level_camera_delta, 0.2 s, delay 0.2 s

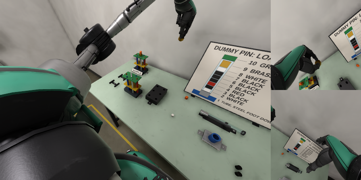R 398 24 275, 0 100 0, 62 0 78, 96, tips 15 -12 123, 21 106 124, 4 106 125, -13 107 122, -28 104 102. L 223 150 495, 1 100 1, -71 2 -71, 2, tips 15 -36 123, 16 -60 124, 6 -45 64, -10 -43 56, -22 -41 51. Base. Head 39 43. Camera 1338, -4 73 68, 100 5 0

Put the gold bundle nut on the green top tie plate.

R500500500 L396501478499497501498t502488496i502512496m500500500r500501500l500500500 B500500500
